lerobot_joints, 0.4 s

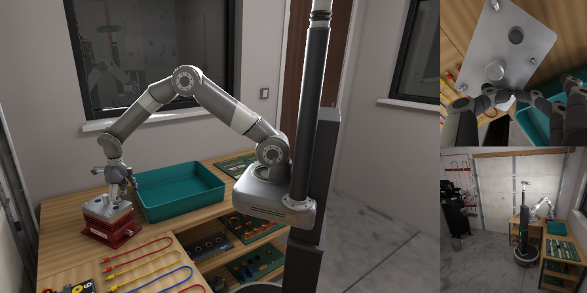R joints -13 47 5 85 -20 57 71, 665 175 148, 0 0 -100, 39 -92 0, 7, tips 0 -18 158, 30 101 174, 0 13 160, -30 100 173. Torso joints 833. Base. Camera -109 867 753, 37 -86 -35, -92 -40 0
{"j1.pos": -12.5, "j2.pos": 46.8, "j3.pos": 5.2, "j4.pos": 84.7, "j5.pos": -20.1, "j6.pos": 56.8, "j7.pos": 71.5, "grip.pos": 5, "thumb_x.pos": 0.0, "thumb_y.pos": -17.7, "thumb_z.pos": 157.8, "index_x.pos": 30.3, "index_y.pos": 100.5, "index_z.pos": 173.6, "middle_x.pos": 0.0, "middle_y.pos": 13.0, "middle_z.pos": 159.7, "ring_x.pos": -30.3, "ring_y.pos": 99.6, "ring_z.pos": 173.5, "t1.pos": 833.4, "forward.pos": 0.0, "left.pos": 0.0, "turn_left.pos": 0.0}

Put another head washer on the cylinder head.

{"j1.pos": -12.6, "j2.pos": 47.0, "j3.pos": 5.2, "j4.pos": 84.7, "j5.pos": -20.0, "j6.pos": 56.6, "j7.pos": 71.6, "grip.pos": 9, "thumb_x.pos": 0.0, "thumb_y.pos": -21.7, "thumb_z.pos": 157.9, "index_x.pos": 30.3, "index_y.pos": 101.5, "index_z.pos": 173.6, "middle_x.pos": 0.0, "middle_y.pos": 17.2, "middle_z.pos": 160.0, "ring_x.pos": -30.3, "ring_y.pos": 99.7, "ring_z.pos": 173.4, "t1.pos": 833.5, "forward.pos": 0.1, "left.pos": 0.0, "turn_left.pos": 0.0}
